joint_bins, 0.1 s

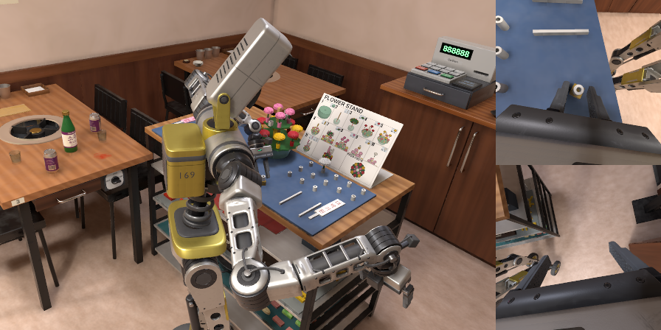R joints -36 72 54 105 91 -87 153, 364 -486 218, 37 21 -91, 49 -87 0, 110. L joints 57 93 -95 113 124 -42 -89, 298 315 47, 11 -60 -79, -98 -18 -1, 34. Torso joints 482. Base. Camera -209 -1141 1000, 25 83 -51, 97 -25 7

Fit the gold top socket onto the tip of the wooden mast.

128 128 128 128 128 128 128 255 128 127 129 127 126 126 131 21 128 128 128 128
